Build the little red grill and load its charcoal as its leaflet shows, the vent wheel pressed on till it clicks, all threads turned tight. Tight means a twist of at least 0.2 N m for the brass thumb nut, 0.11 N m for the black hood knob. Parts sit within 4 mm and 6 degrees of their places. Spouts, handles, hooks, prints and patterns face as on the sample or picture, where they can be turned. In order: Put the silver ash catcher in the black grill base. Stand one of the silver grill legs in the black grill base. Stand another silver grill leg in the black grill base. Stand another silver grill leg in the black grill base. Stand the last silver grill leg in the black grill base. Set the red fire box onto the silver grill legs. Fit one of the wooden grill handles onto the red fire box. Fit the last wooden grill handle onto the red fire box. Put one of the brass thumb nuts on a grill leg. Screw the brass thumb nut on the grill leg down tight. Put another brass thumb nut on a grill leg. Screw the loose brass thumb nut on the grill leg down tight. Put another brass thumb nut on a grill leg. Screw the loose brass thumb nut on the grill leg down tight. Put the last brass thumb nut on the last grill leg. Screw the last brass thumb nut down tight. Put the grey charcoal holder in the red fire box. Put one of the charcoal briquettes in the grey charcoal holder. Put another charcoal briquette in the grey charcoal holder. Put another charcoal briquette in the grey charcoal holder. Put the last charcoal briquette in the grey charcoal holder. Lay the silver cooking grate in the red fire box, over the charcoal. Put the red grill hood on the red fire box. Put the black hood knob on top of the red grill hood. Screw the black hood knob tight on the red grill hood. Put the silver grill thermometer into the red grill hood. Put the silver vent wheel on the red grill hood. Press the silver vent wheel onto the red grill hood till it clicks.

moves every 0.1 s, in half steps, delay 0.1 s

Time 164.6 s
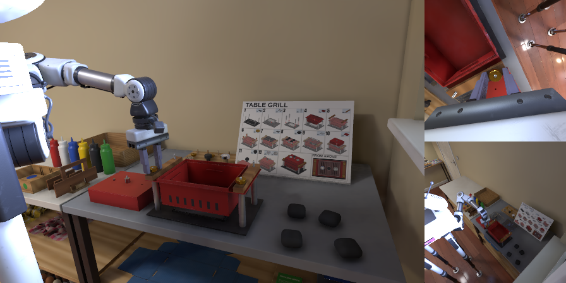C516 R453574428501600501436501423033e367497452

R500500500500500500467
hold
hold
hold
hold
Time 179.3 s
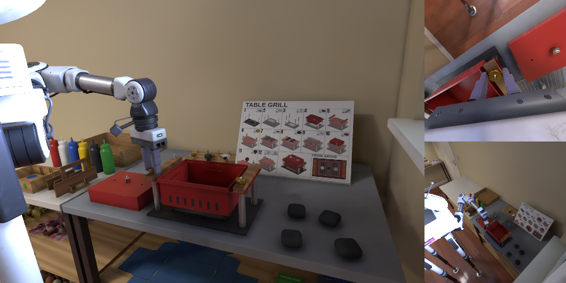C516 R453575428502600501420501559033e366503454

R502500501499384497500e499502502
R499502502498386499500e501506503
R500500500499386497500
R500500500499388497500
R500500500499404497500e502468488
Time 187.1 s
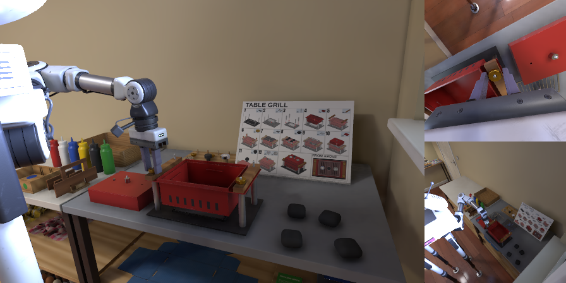C516 R452575428501600501414501551033e366503454

R500502500499384497500
R499500502498386499500e500498500
R501498498499386497500e499504502
R502500501499388497500
R500500500499404497500
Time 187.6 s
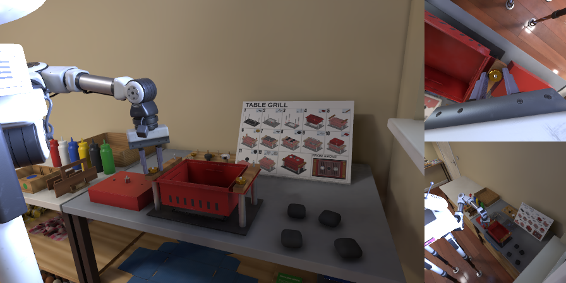C516 R453575428502600501415502448033e366502454

R500500500498428499500
R500500500500460500500
R500500500500484500500
hold
R500500500500500500467
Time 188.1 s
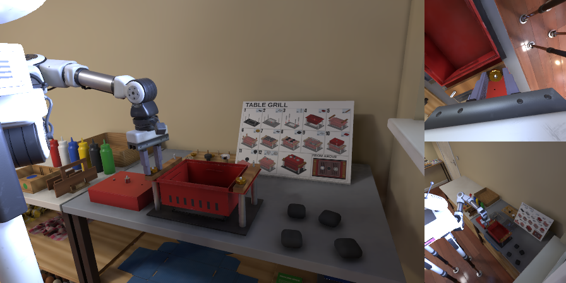C516 R453575428501600501437502422033e367498452

hold
hold
hold
hold
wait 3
R500500500500546500500
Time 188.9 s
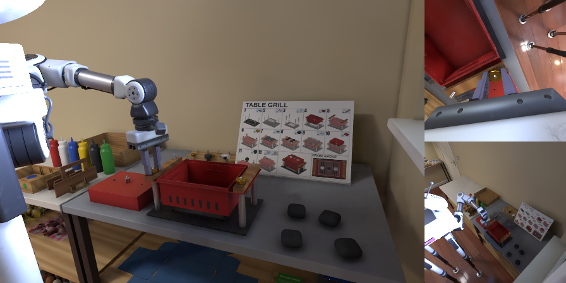C516 R453575428501600501437501422026e367498452

R500500500502590501500e495538513
R500500500502616501500
R500500500501618503500
R500500500501618503500
R500500500501618503500e500540513
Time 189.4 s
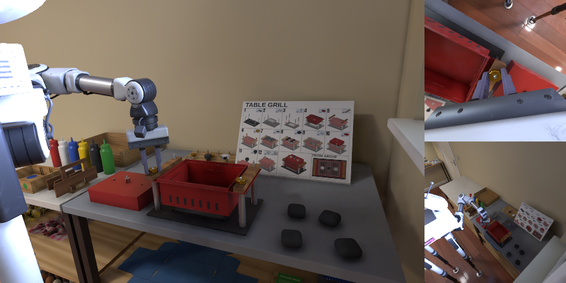C516 R453575428502600501402502481026e366506455

R500500500501618503500
R500500500501618503500
R500500500501618503500
R500500500501618503500e505534508
R500500500503618503500
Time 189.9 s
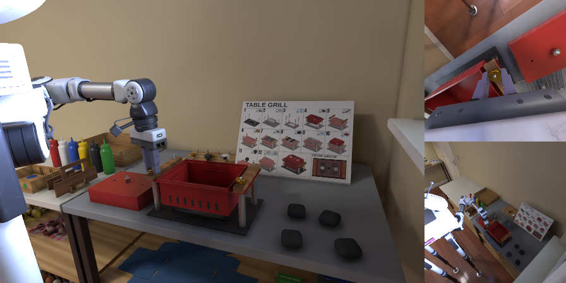C516 R453575428502600501432501573026e366515457

R500500500503618503500
R498500499503618503500e506530506
R498502499501618503500
R498502499501618503500
R498502499503618503500
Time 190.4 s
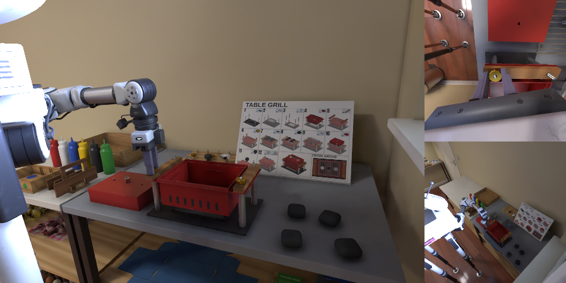C516 R453575428502600500527499596026e367524459

R498502499503618503500
R498502499503618503500
R498502499501618503500e500498500
R498502499501618503500
R498502499501618503500
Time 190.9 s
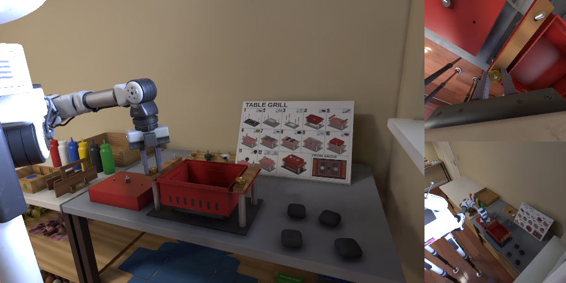C516 R453575428502600501596498528026e368528460

R498502499501616503500
R498502499501600503500e502508501
R498500499501578503500e494476498
R498500499500546500500e494464494
R499500502500520500500
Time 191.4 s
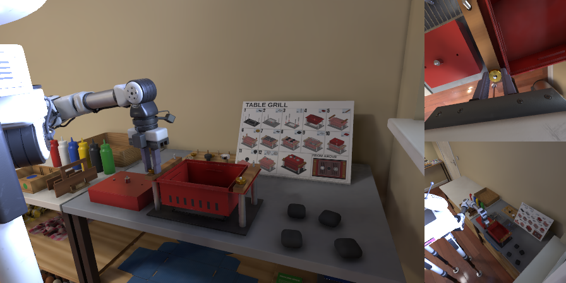C516 R453575428502600501581499441025e368526459

hold
hold
R498500499500502500513
hold
hold
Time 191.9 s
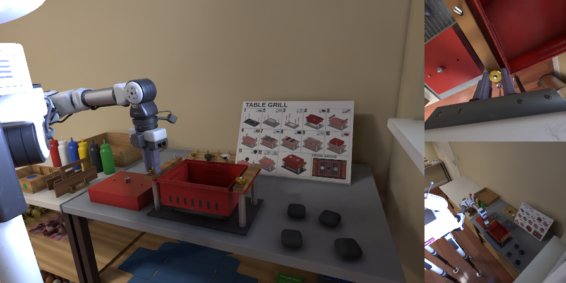C516 R453575428502600501579499438028e367525459

hold
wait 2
R500486500
R500472500
R500454500
R500444500
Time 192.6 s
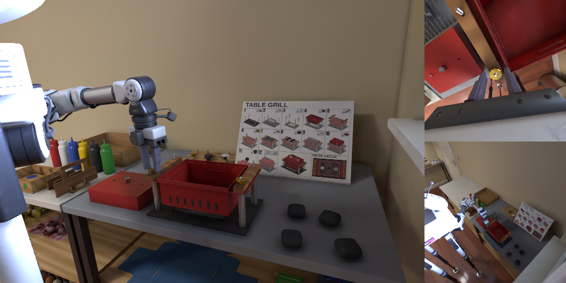C516 R452572428502600501578499438038e367524459

R500446500
R500456500
R500476500
hold
R500500500
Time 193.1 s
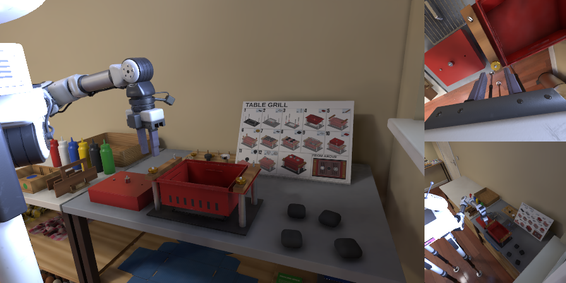C516 R452561428502600501578499438038e368518459

hold
hold
B502501496
B508504483
B516508465
B523512448
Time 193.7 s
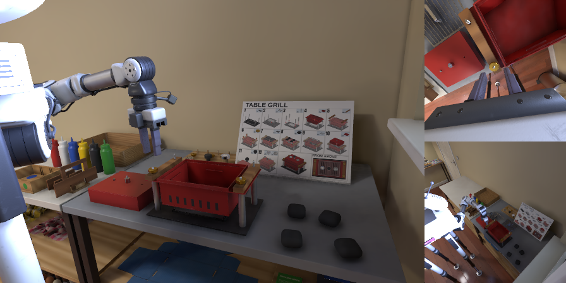C516 R457561428502600501575499434038e374518462

B528515438
B529515436
B526514441
B520511453
B513507470
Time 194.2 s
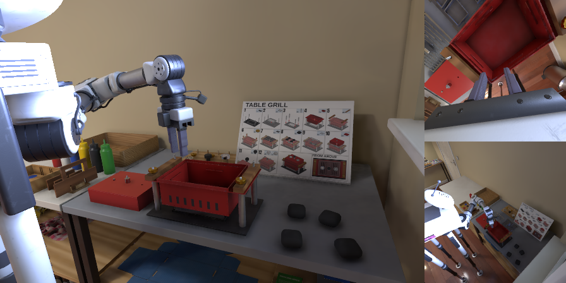C516 R475561425502600500562499421038e398518473

hold
hold
hold
hold
hold
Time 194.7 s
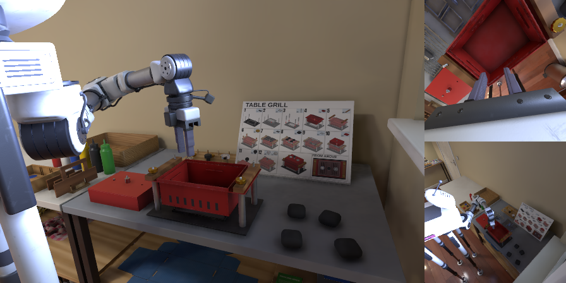C516 R478561423502600500559499419038e405518475

hold
hold
R501506520500496500506
R504512542500490500500
R508520571500484500500
R511524591500478500500
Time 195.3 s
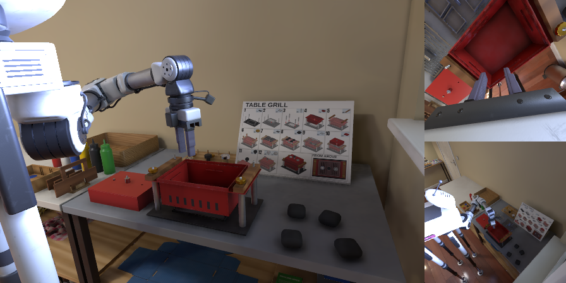C516 R479562427502600500561499421043e403520475

R510530606500474500500
R511530610500474500500
R512530613500474500500
R514530614500474500500
R514532614502474501500
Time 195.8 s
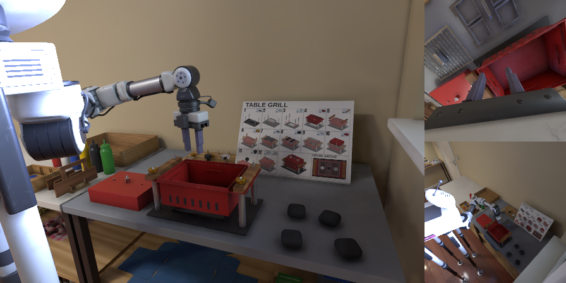C516 R482569452502600500576499435044e395525474

R514532614502474501500
R514530614502474501500
R514530614500472500500
R513530611500472500500
R515530612500474500500
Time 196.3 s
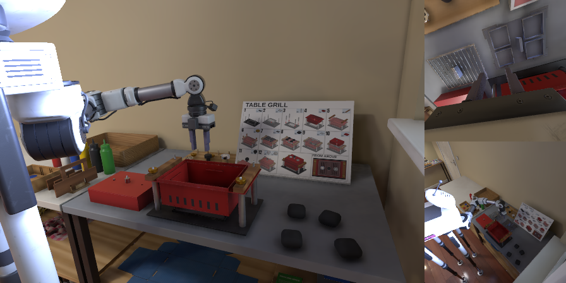C516 R486577481501600500589499454044e396529475

R515530612503474499500
R515530612503474499500
R515532612502474501500
R517530612500474500500
R517530612500472500500
